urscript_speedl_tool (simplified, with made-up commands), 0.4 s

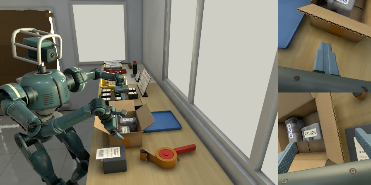R -101 510 827, 35 79 51, 13 49 -86, 110. L -115 563 1270, 24 65 -72, -95 1 -31, 0. Base. Camera 690, 0 36 93, 100 1 0

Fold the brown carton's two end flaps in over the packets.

right: speedl(in_tool([-0.036, -0.042, 0.075, 0.01, -0.01, -0.02]), a=5)
right: rq_move(0)
left: speedl(in_tool([0.051, 0.023, 0.075, 0.01, 0.00, -0.01]), a=5)
left: rq_move(255)
set_base([0.000, 0.000, 0.000])
